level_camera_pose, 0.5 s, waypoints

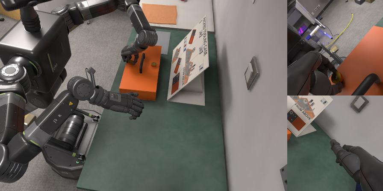R -62 670 474, 17 99 2, 98 -17 9, 0, tips 64 96 79, 23 77 104, 5 80 110, -13 75 105, -31 66 89. L -67 772 888, 0 100 1, 90 1 -43, 12, tips 14 -29 124, 15 -67 125, 7 -45 63, -10 -43 56, -22 -42 51. Base. Camera 862, 0 77 64, 100 0 0
R485667369517599502598483509000t500500500i500500500m500500500r500500500l500500500 L483693472500600501590501457012t500500500i500500500m500500500r500500500l500500500 B500500500

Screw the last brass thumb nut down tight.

R485668369517599502598483509000t499500500 L483693472500600500600500492017t500504500i500496500m500501500
